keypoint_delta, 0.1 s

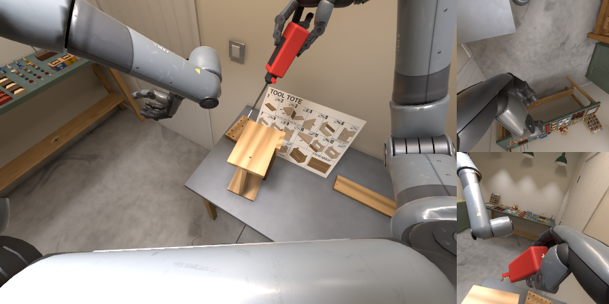R 141 208 429, -39 89 -25, -80 -19 58, 35, tips 7 20 122, 26 71 124, 6 72 124, -14 43 56. L -248 346 382, -100 0 6, 0 -100 -1, 40, tips 17 -19 124, 26 -75 125, 6 -75 124, -15 -76 121. Base. Head -2 58. Camera 782, 0 85 53, 100 0 0

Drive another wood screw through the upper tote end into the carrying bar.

R478492470508505516527512492t510541486i498478493m500478489r500500501 L499500500500495499501504499t501500500i500501500m500500500r500500500 B500500500
